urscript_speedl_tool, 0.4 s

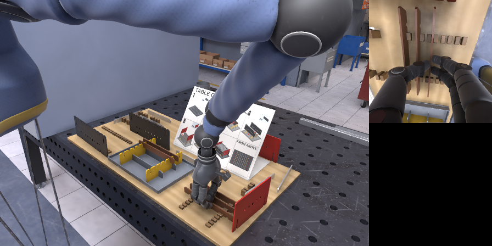R 95 678 788, 7 99 7, -67 10 -73, 0, tips 0 -11 176, 15 10 178, -15 10 178. Base. Camera 725, 1 44 90, 100 -2 0

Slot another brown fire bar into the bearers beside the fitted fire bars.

speedl(in_tool([-0.077, -0.016, -0.099, 0.00, 0.00, 0.00]), a=5)
rq_move(255)
set_thumb([0.000, 0.000, 0.000])
set_index([0.000, 0.000, 0.000])
set_middle([0.000, 0.000, 0.000])
set_base([0.000, 0.000, 0.000])
